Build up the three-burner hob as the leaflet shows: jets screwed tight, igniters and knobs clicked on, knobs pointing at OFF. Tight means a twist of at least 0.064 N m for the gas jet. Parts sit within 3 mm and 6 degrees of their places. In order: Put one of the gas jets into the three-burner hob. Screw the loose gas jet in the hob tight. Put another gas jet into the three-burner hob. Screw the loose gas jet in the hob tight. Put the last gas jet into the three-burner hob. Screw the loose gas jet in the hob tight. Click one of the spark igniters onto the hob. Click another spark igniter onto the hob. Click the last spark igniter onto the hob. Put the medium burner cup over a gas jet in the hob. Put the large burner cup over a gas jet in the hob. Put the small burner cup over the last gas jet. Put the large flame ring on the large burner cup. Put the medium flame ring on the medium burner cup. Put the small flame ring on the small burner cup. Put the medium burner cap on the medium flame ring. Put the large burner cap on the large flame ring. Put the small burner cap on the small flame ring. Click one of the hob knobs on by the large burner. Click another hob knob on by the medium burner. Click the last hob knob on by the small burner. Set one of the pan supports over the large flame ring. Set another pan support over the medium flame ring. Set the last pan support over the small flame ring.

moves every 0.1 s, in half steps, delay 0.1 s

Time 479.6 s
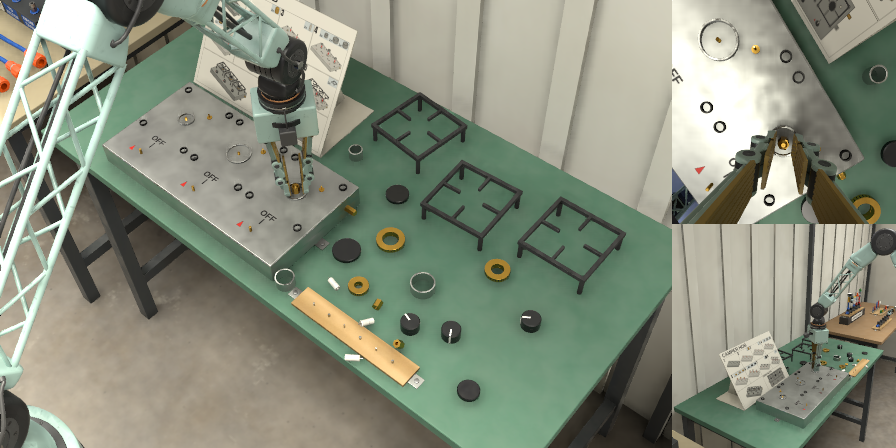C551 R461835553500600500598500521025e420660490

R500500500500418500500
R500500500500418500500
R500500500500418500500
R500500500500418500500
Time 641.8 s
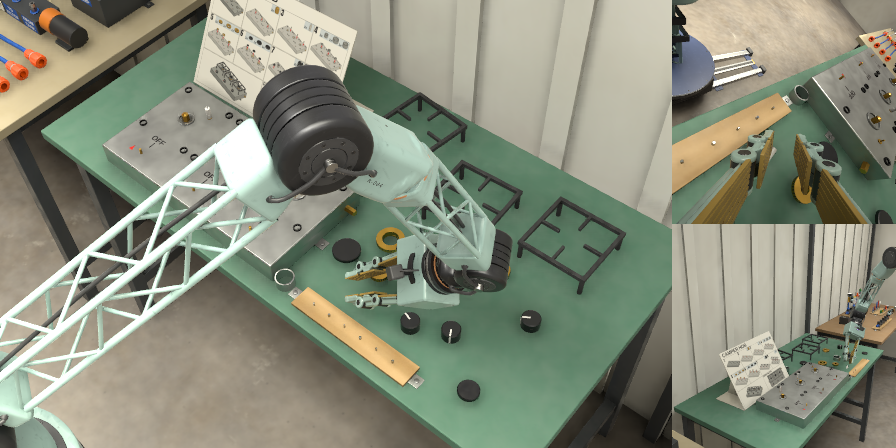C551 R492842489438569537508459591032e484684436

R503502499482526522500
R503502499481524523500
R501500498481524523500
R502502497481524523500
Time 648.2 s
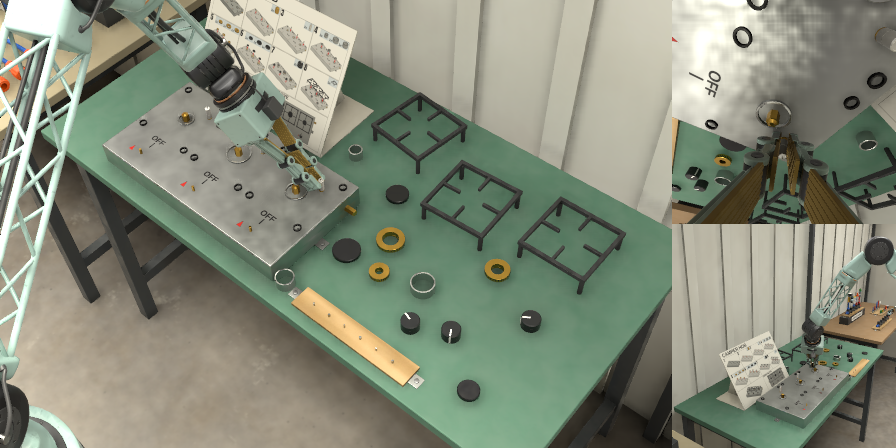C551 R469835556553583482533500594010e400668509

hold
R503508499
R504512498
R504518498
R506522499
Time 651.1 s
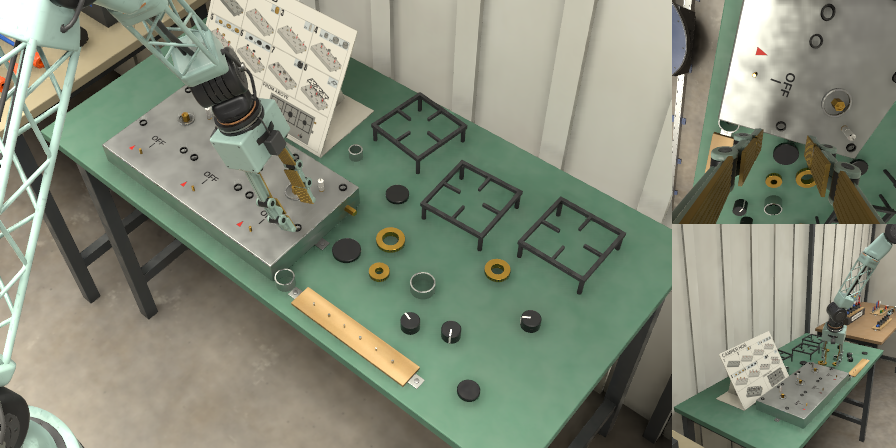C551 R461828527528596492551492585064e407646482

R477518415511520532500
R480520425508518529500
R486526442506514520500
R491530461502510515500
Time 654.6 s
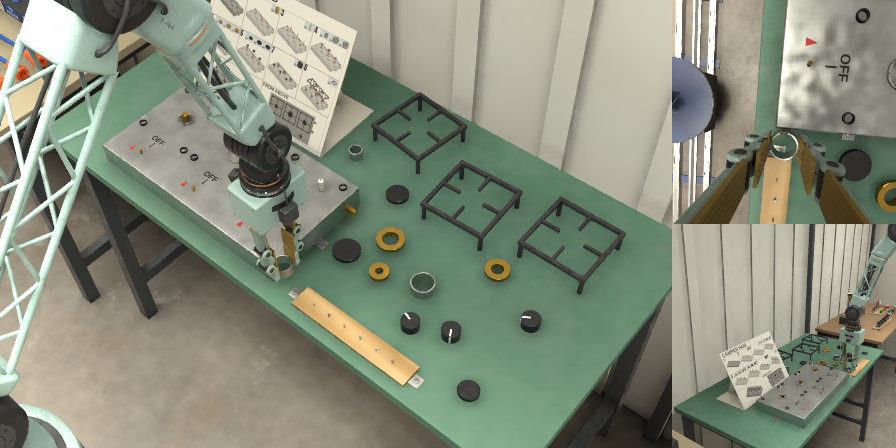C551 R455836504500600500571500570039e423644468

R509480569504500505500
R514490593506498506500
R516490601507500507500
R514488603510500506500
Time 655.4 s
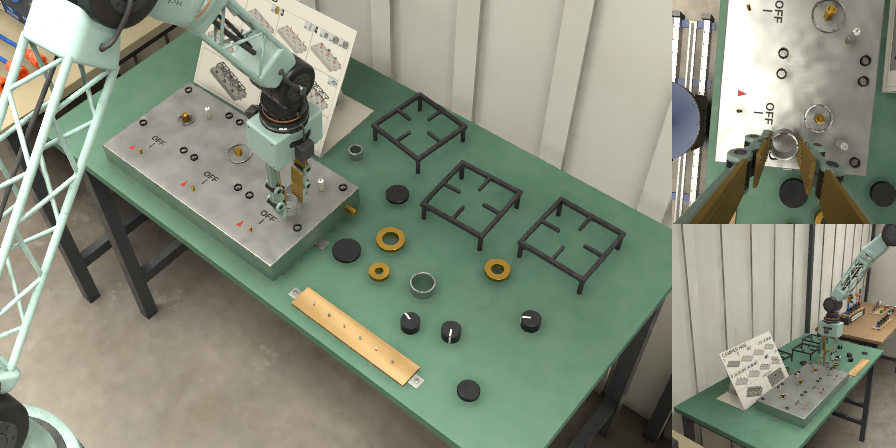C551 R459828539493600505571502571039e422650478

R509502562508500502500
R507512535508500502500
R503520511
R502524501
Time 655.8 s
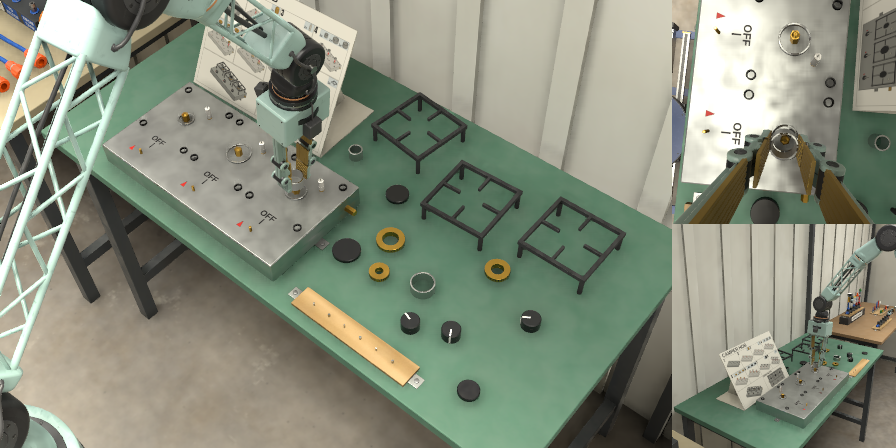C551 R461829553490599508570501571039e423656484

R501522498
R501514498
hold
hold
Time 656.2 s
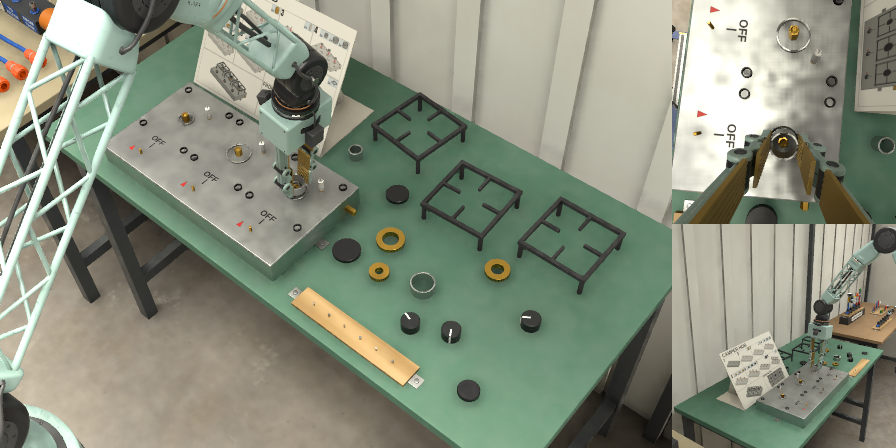C551 R461833553490599510571500571039e425658485

hold
R500504500
R498506499498500499500
R500508500
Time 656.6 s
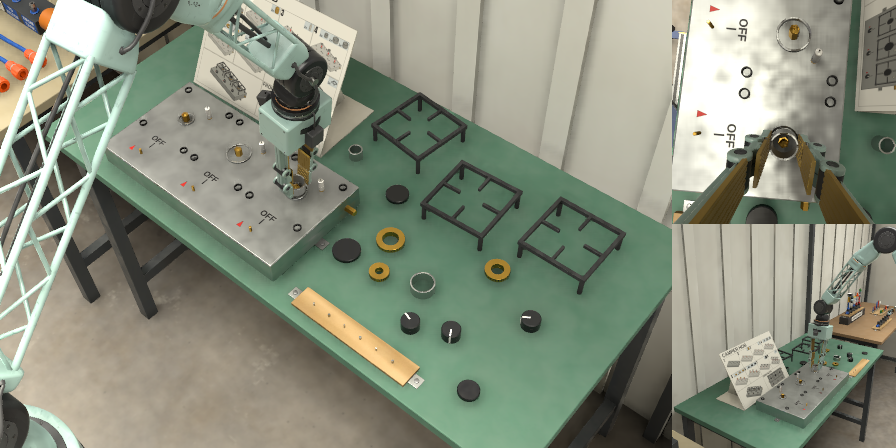C551 R461833553490599510571500571039e425658485

R500506500
hold
R501502498
R500504500494500494500
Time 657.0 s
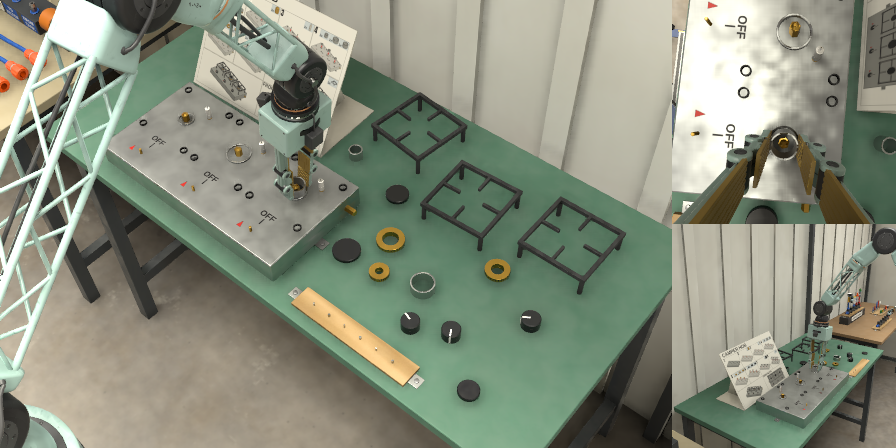C551 R461835553490599509571500571039e425659486

R497504501490500489500
R495504504486500484500
R497504505487500487500
hold
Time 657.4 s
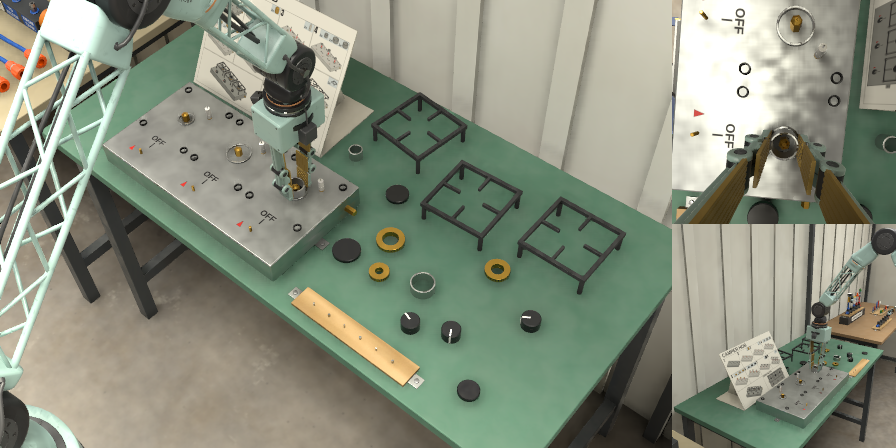C551 R461835553497600503571500571039e421659489

R499502502498500496500
hold
hold
R500502500499500502512
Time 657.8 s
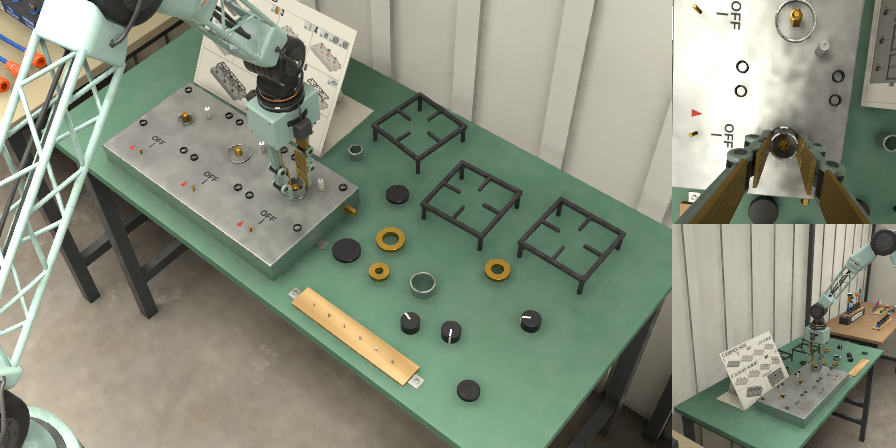C551 R461835553501600500571500571039e419660491

hold
hold
hold
R500494500
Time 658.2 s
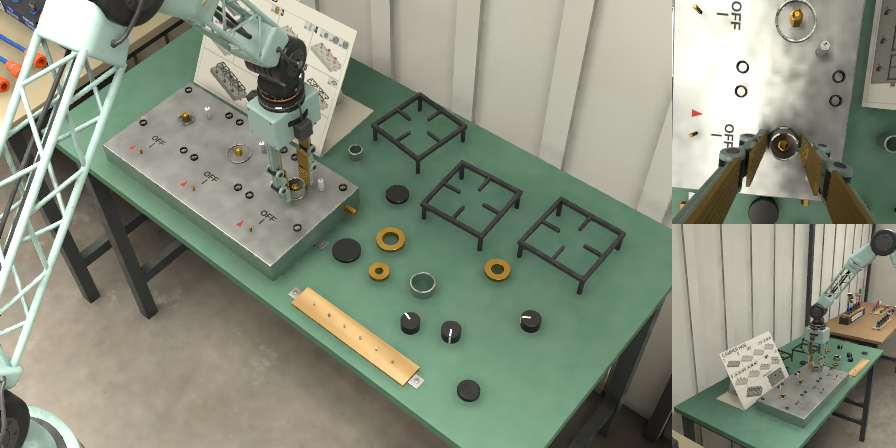C551 R461836553500600499571500571051e420660491

R501470498
R506444494500500500523
R527440475
R553456452
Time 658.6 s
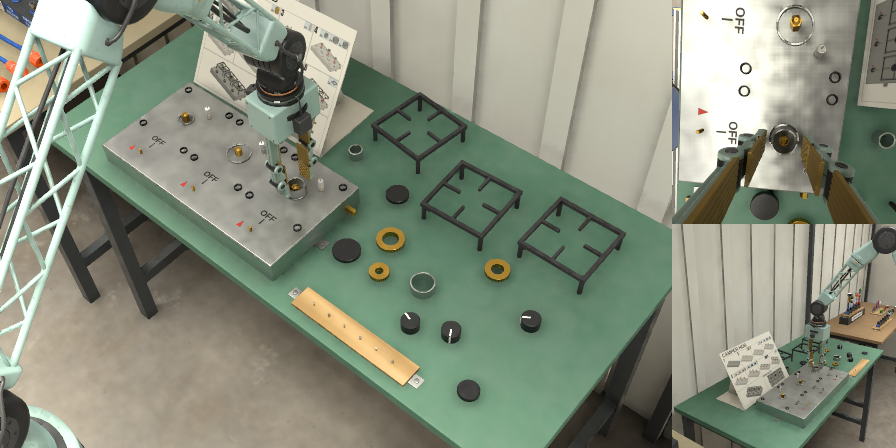C551 R461830553500600500571500571060e418657488

R570486435
R579510429
R582524428
R583526426
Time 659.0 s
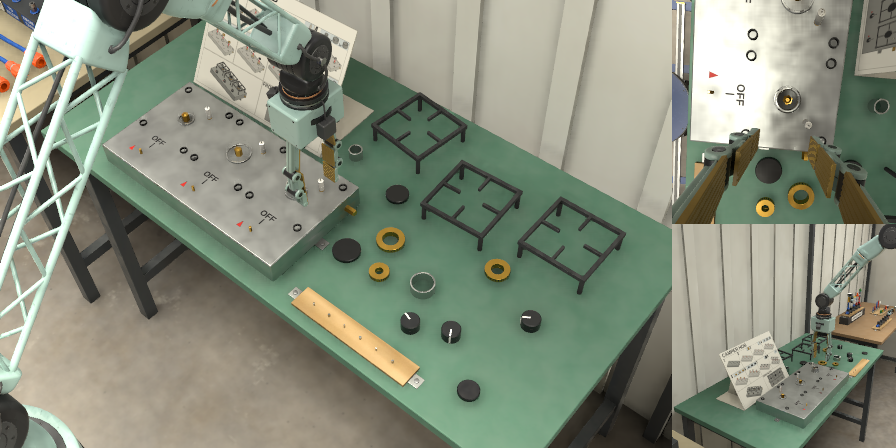C551 R475825541500600500571500571074e425653479

R581522425
R581522425
R578524426
R580524427499500497500
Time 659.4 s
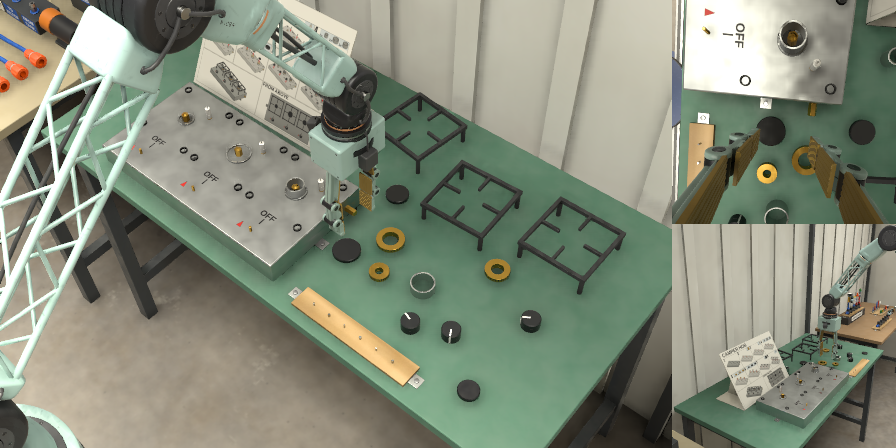C551 R492830525499600500571501571074e438656471

R581524425
R581522425
R580522427
R577524432
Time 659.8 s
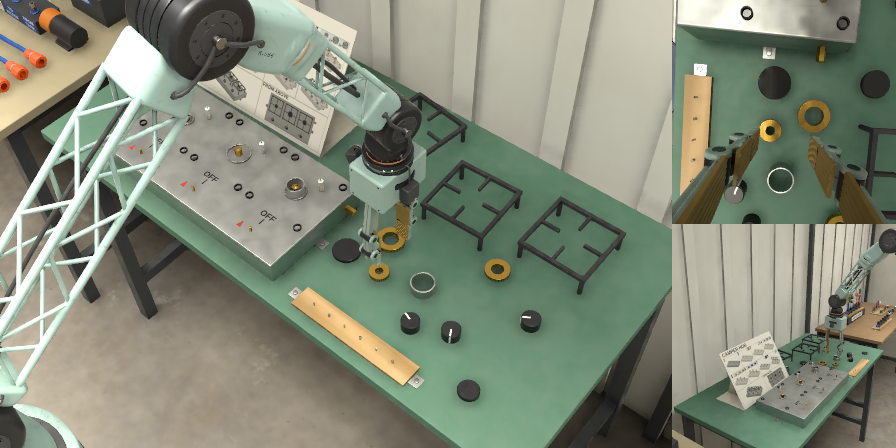C551 R510835509499600501571500571074e450660463

R558528447
R536530468
R516522486
hold
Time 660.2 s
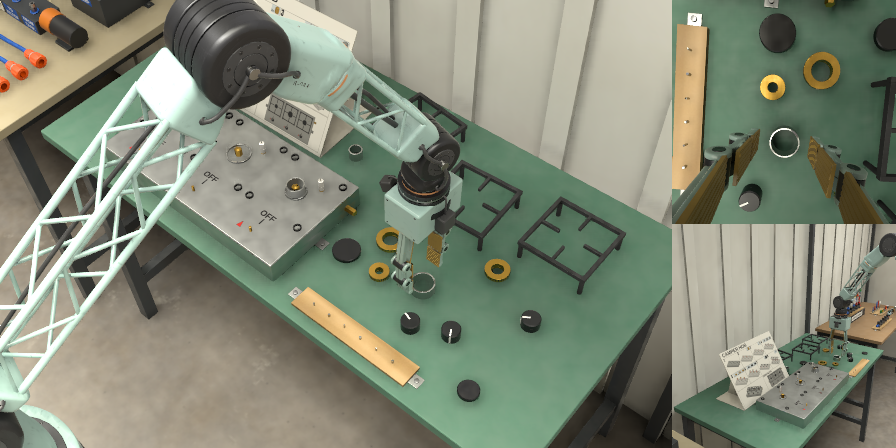C551 R522841497498600501571501571074e460666456

hold
hold
R500518500498500499490
R502532501500500500500
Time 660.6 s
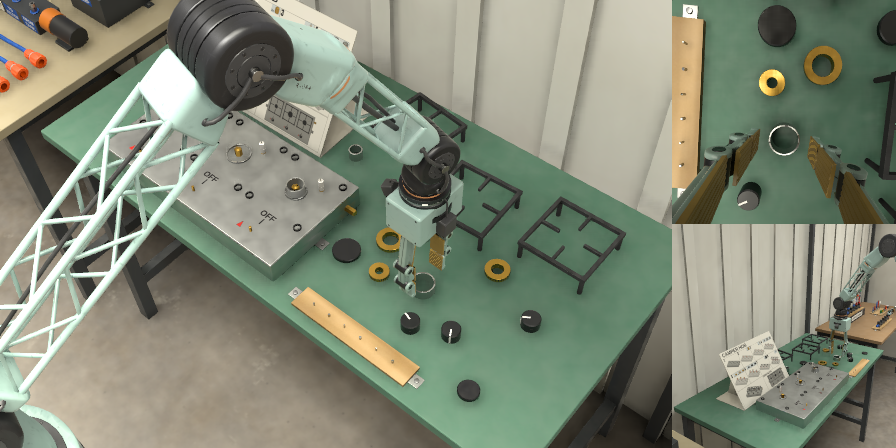C551 R523842497500600500571500571074e460666457

R501538503
R500528500
R500514500
hold
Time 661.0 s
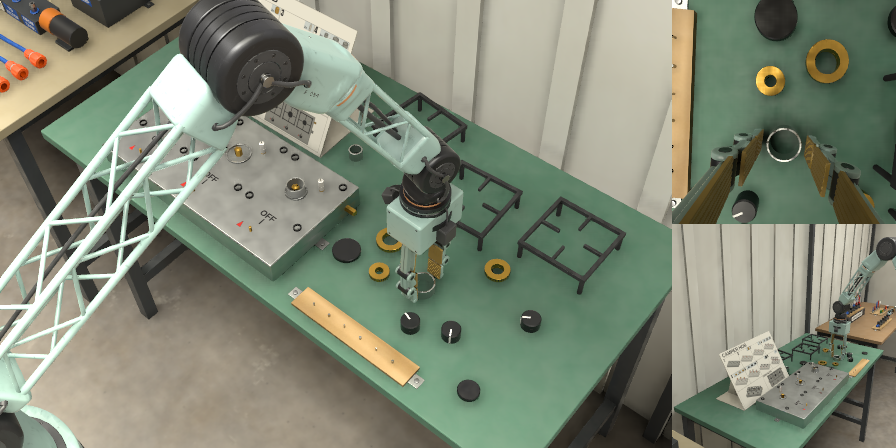C551 R523849497500600500571500571064e463670459

hold
R499500502500500500460
R499500502500500500460
R500500500500500500460
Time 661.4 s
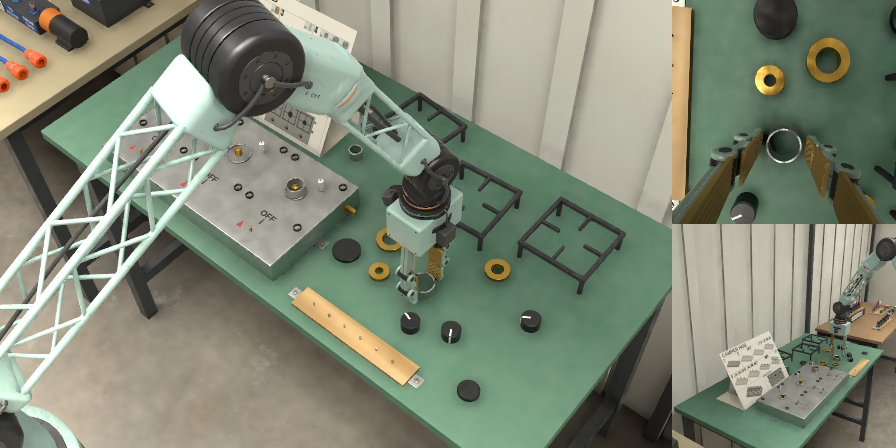C551 R523849497500600500571500571064e463671459

R501500498500500500460
R500500500500500500490
R500500500500500500490
R500500500500500500490
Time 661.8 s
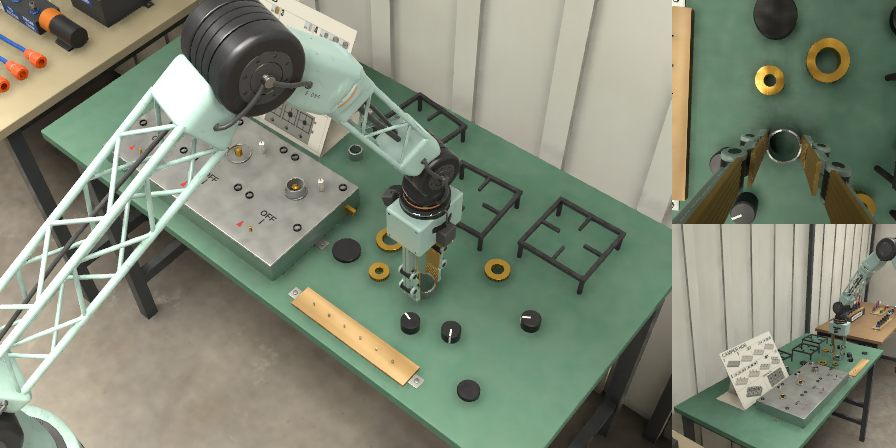C551 R523849497500600500571500571048e463670459

hold
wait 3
R496472502
R489446510
R466436529500498500500
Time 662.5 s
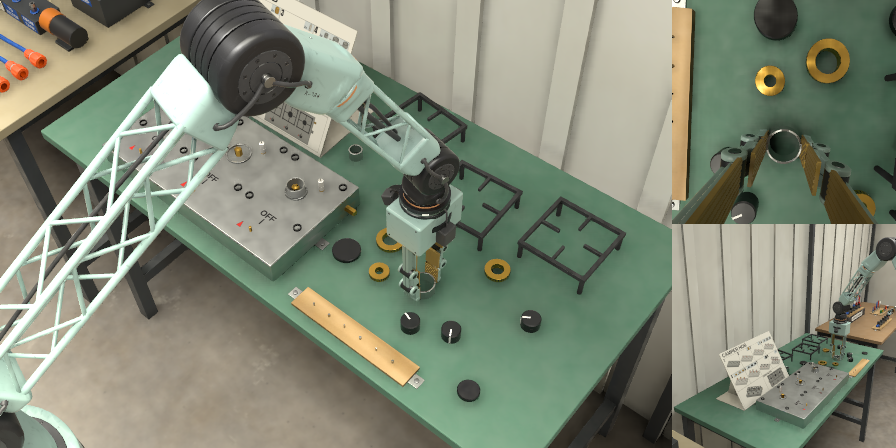C551 R523848497500600500571500571048e462669458

R445448551499496502500
R431462566500494504500
R424472571501494506500
R423480572502494504500
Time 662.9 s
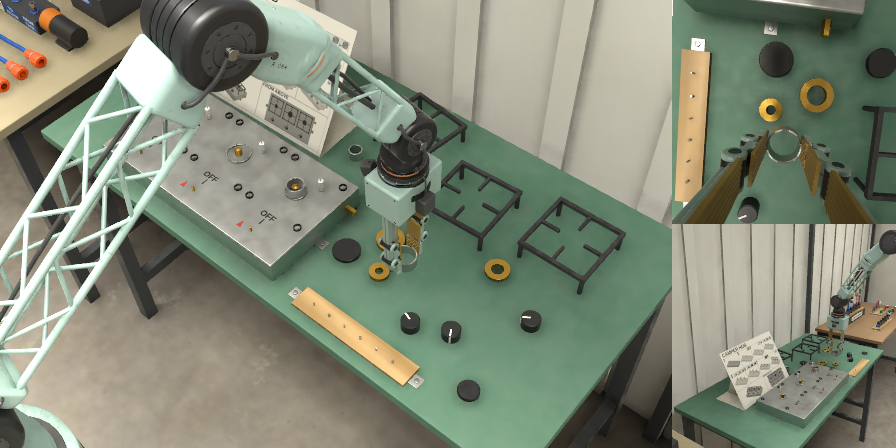C551 R513835507500600500569500572048e452661462

R421478571502494504500
R424478571504492505500
R424478571503492507500
R424478571503494507500
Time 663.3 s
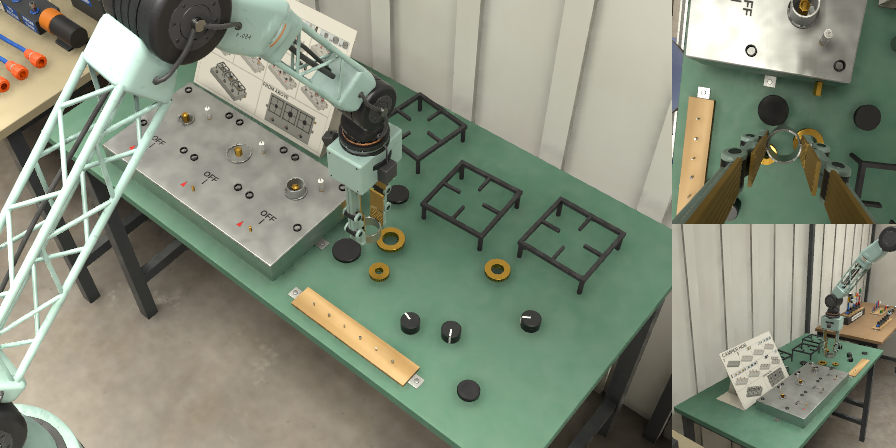C551 R496831522499600501565500576048e440657469

R423478572503494507500
R423478572504494505500
R423478572504494505500
R423478572504494505500
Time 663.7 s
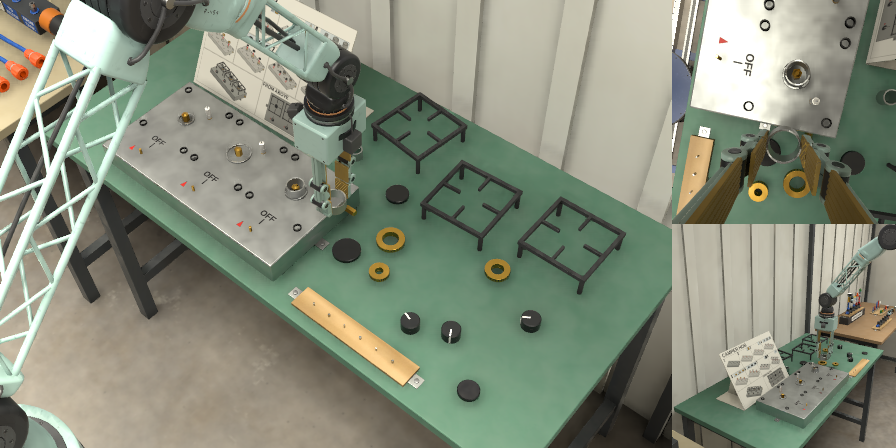C551 R479826537496600502562501579048e430654476

R423478572504494505500
R423478572504492505500
R423478572504492505500
R423478572504494505500
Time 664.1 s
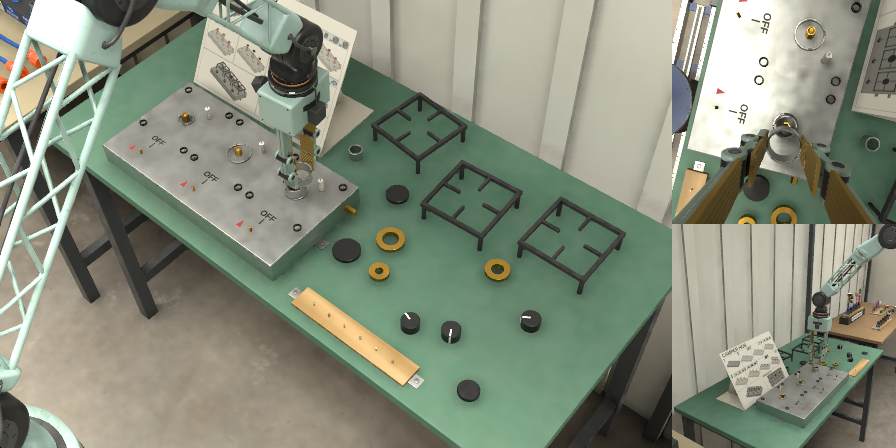C551 R463821552495600503558501582048e419652482

R423478572504494505500
R424480571504494505500
R426484567504494505500
R431498563504494505500
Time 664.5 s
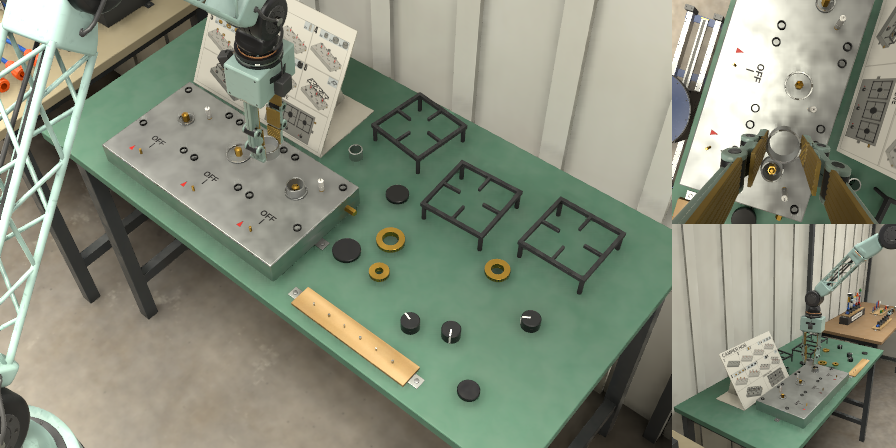C551 R446816568493600504554501584048e409652488

R438516558504494505500
R453534546
R467546531503498502500
R479554520
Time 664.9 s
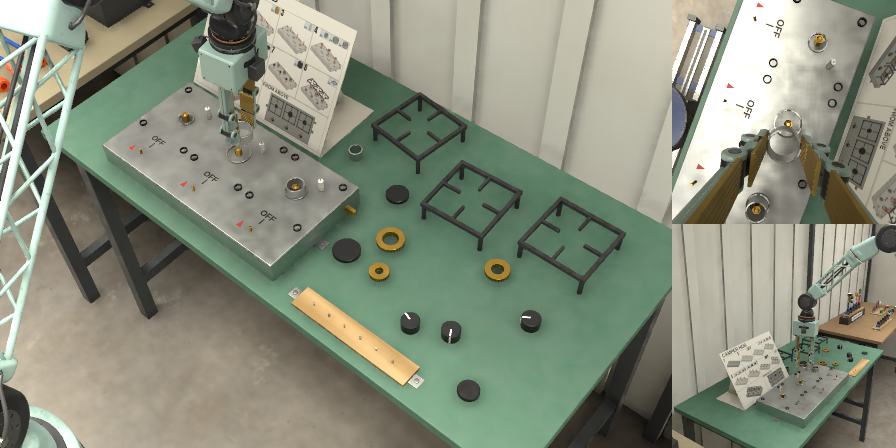C551 R433819580491599504550501586048e403656496

R488554512
R497548505
R499538502
R500522500
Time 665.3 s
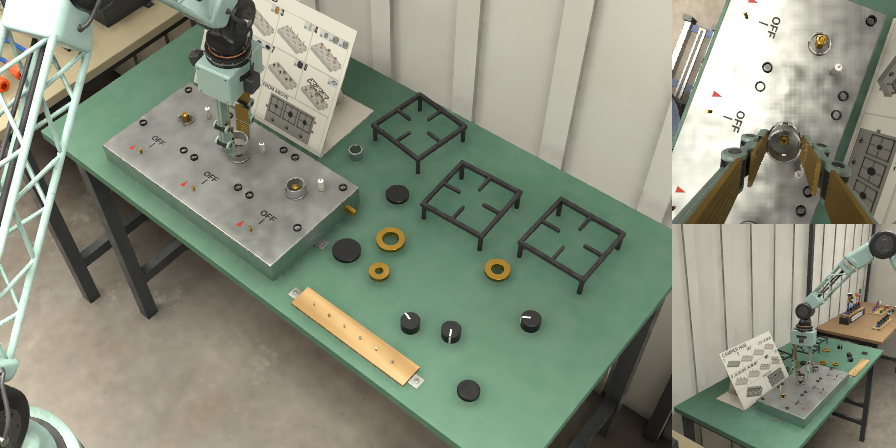C551 R429830583490599505550500587048e404662502

hold
hold
hold
R500504500
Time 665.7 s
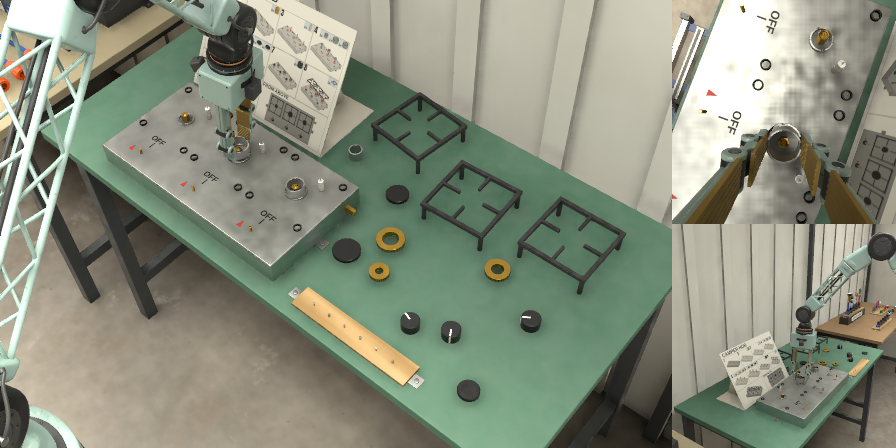C551 R429833583490599506550500587048e404664503

R500508500
R500508500
R500504500
R501502498
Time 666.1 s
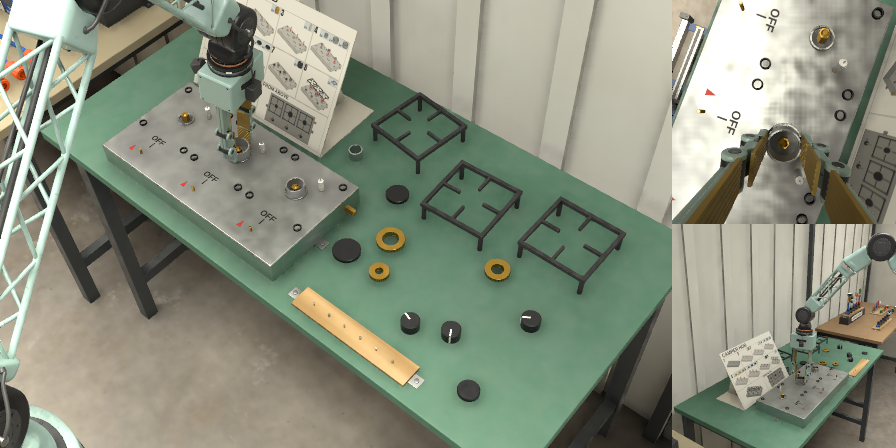C551 R429834583490599506550500587048e404665504

R501502498
R500504500496500495500
R497504501495500490500
R496506502494500487500
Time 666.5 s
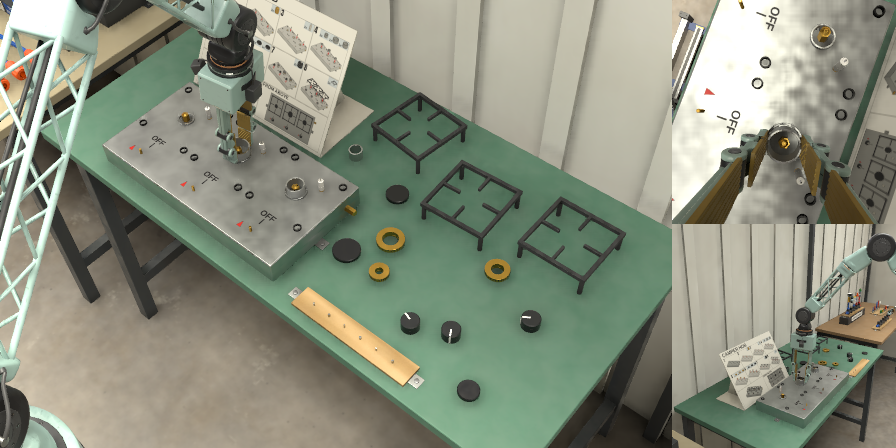C551 R429835583491600505550500586048e404665504

R496504502496500488500
R499502502495500492500
hold
hold
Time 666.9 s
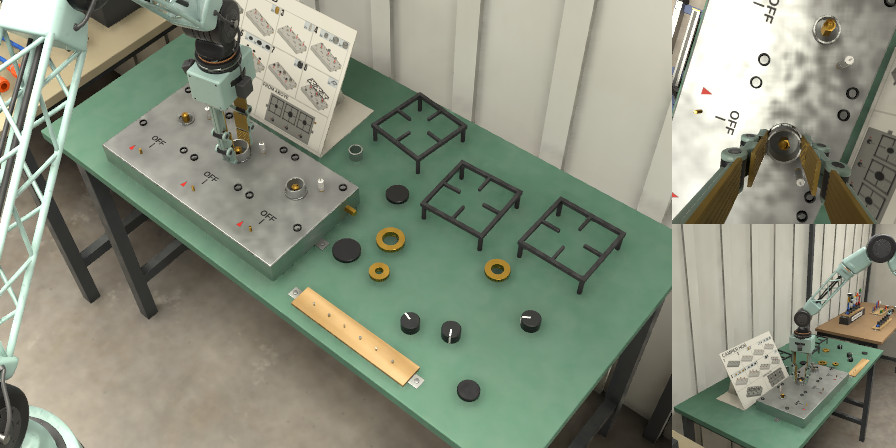C551 R429835583500600500550500586048e399666507

R500502500500500500512
hold
hold
hold
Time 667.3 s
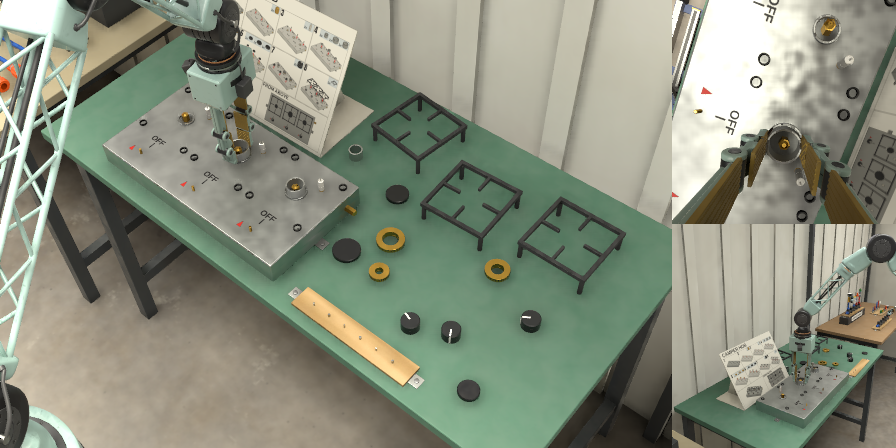C551 R429835583499600500550500586048e399666507

hold
hold
R500494500
R500470500
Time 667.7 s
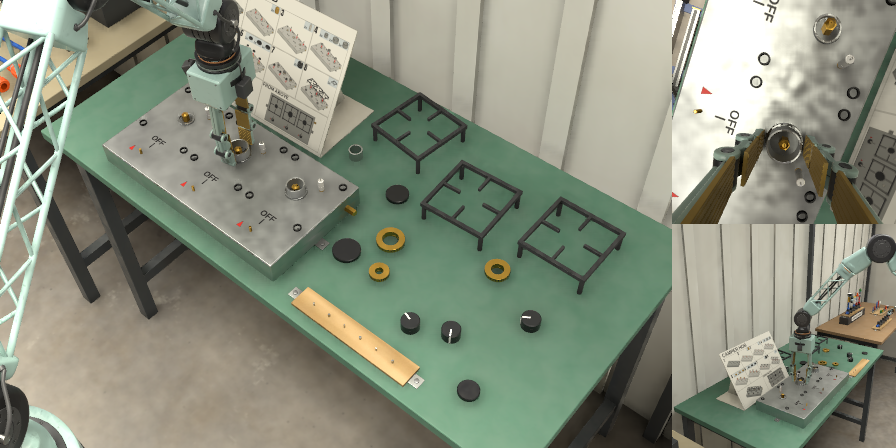C551 R429836583499600500550500587061e399666507

R506444499500500500495
R532440487
R563456473500498500500
R589486465
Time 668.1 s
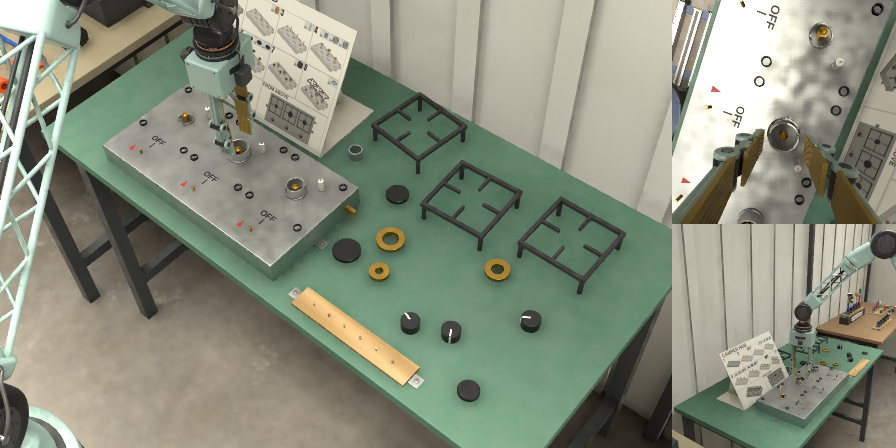C551 R431826582500600500550500587061e399661502

R598512466
R605528478498498499500
R606528488
R607524502
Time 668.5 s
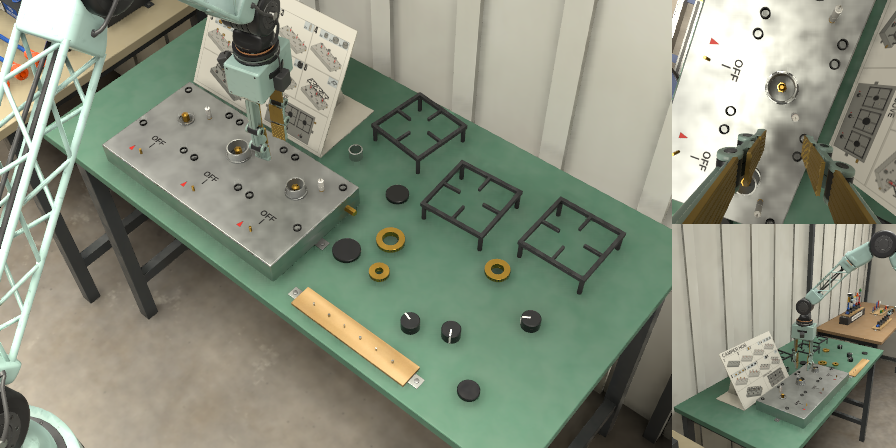C551 R451827576499600500549500587056e411663498

R607528514499498497500
R603526530
R599526542
R594528550502498497500
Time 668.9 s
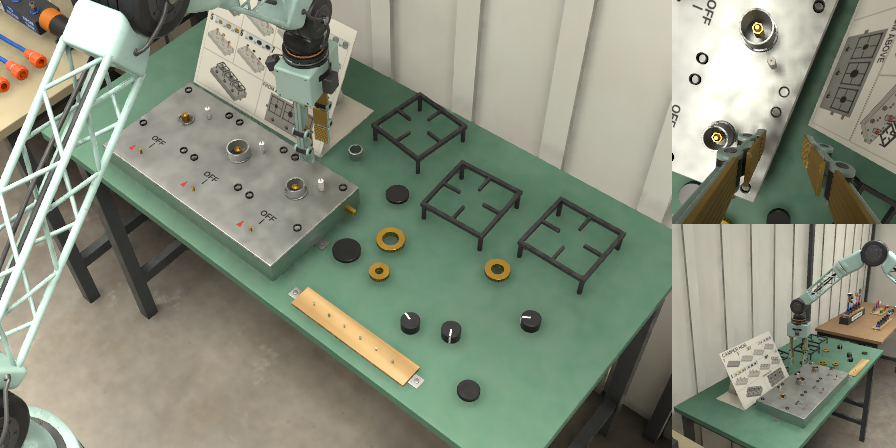C551 R474832578498600499548502588056e425675501

R584530551
R558538540
R530544523
R511530509
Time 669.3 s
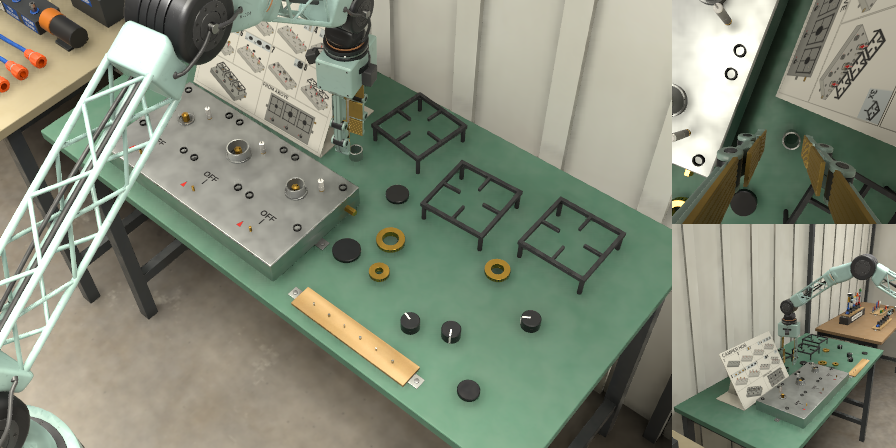C551 R491838588498600498547503588056e435692507

hold
hold
R499498502
R501504503501500498490
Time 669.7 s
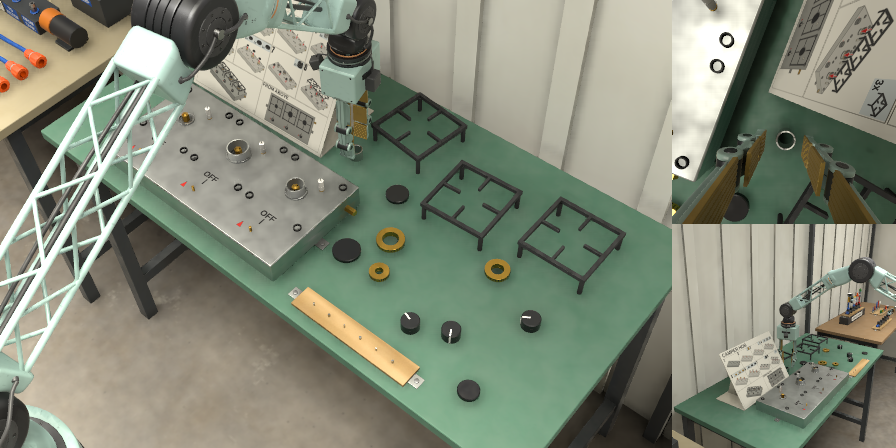C551 R492842589499600500547501588056e436694508

R501518503
R502532504
R502536504
R502526501
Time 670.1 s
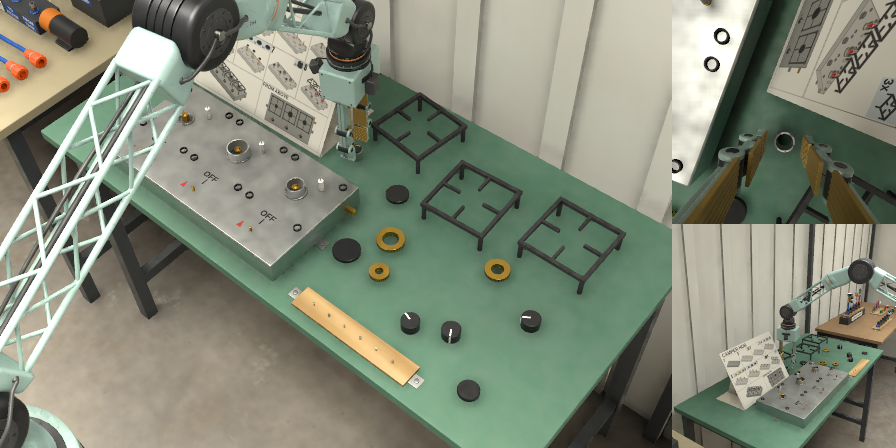C551 R493846590500600500547500588047e437696509

R500514500
hold
hold
R498500499500500500460
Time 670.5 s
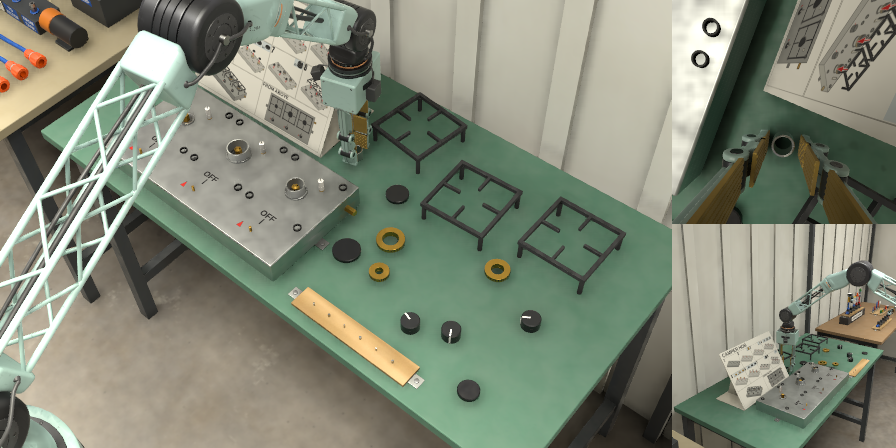C551 R493849590500600500547500588046e437698510

R500500500500500500460
R500500500500500500460
R500500500500500500460
R500500500500500500467
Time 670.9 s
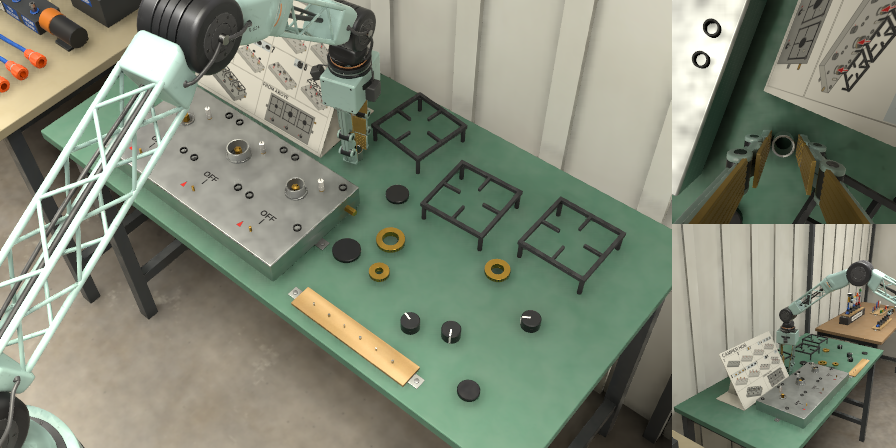C551 R493849590500600500547500588033e437698510

hold
hold
hold
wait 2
R500472500
